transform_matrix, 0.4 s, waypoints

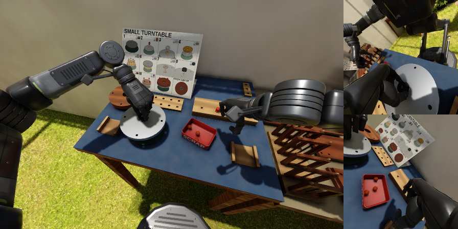R 441 -152 103, 1 0 -100, 96 30 1, 29, tips 16 17 107, 16 77 107, 6 44 74, -10 40 66, -22 39 60. L 457 158 93, 0 0 -100, 59 81 0, 13, tips 17 -27 124, 15 -66 126, 6 -45 62, -10 -43 56, -22 -42 51. Base. Head 6 40. Camera 156 8 464, 65 8 -76, 10 -100 -2
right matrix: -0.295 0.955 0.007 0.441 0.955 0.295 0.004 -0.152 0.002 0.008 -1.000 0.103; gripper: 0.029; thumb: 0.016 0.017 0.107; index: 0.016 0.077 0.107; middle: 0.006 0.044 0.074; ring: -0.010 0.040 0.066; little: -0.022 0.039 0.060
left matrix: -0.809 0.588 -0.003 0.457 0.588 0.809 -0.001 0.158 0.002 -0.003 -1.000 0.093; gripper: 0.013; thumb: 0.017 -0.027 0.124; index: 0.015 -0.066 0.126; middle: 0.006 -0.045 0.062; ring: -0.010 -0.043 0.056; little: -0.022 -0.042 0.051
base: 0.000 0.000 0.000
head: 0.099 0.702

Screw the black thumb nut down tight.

right matrix: -0.295 0.955 0.006 0.441 0.955 0.295 0.005 -0.152 0.003 0.008 -1.000 0.103; thumb: 0.016 0.016 0.106; little: -0.021 0.039 0.060
left matrix: -0.909 0.416 0.003 0.458 0.416 0.909 -0.001 0.159 -0.003 0.000 -1.000 0.093; gripper: 0.015; thumb: 0.017 -0.026 0.124; index: 0.015 -0.067 0.126; little: -0.022 -0.042 0.050
